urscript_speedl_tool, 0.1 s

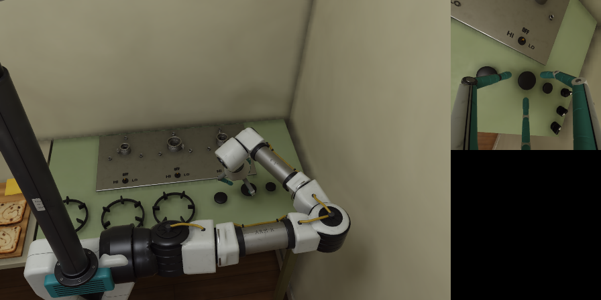R 96 1154 899, 19 91 36, 98 -21 2, 74, tips 0 -44 199, 38 22 199, -38 22 199. Base. Camera 1227, 2 74 67, 100 -3 0

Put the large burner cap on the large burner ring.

speedl(in_tool([-0.007, 0.010, 0.009, 0.00, 0.00, 0.00]), a=5)
rq_move(146)
set_thumb([0.000, 0.000, 0.000])
set_index([0.000, 0.000, 0.000])
set_middle([0.000, 0.000, 0.000])
set_base([0.000, 0.000, 0.00])
